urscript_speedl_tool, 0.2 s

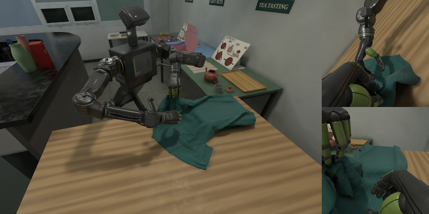R 50 583 632, 8 78 62, 98 -17 10, 30, tips 15 24 124, 20 69 125, 4 69 125, -13 70 121, -28 72 109. L 52 504 742, 1 100 0, 13 0 99, 0, tips 15 -37 125, 21 -52 126, 2 -51 126, -12 -47 122, -28 -49 110. Base. Camera 1488, -2 63 78, 100 3 0

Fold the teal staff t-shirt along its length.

speedl(in_tool([0.043, -0.008, -0.004, 0.00, 0.05, 0.30]), a=5) # right
rq_move(176) # right
set_thumb([0.000, 0.000, 0.000]) # right
set_index([0.000, 0.000, 0.000]) # right
set_middle([0.000, 0.000, 0.000]) # right
set_ring([0.000, 0.000, 0.000]) # right
set_little([0.000, 0.000, 0.000]) # right
speedl(in_tool([0.000, 0.000, 0.000, 0.00, 0.00, 0.00]), a=5) # left
rq_move(255) # left
set_thumb([0.000, 0.000, 0.000]) # left
set_index([0.000, 0.000, 0.000]) # left
set_middle([0.000, 0.000, 0.000]) # left
set_ring([0.000, 0.000, 0.000]) # left
set_little([0.000, 0.000, 0.000]) # left
set_base([0.000, 0.000, 0.00])
